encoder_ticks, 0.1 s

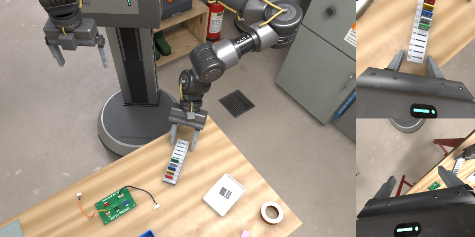R joints 150 -8 -132 98 -29 52 -158, 457 8 274, 0 0 -100, 0 100 0, 110. L joints 90 52 -103 120 -58 -30 -44, 546 284 17, 50 -13 -86, -26 -97 0, 58. Torso joints 684. Camera 985 288 790, -57 -3 -82, -5 100 0
3750,1961,544,3159,1717,2642,251,110,3075,2639,881,3413,1387,1710,1544,58,684

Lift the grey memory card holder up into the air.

3750,1960,544,3159,1717,2642,251,110,3075,2640,881,3412,1387,1710,1543,18,684
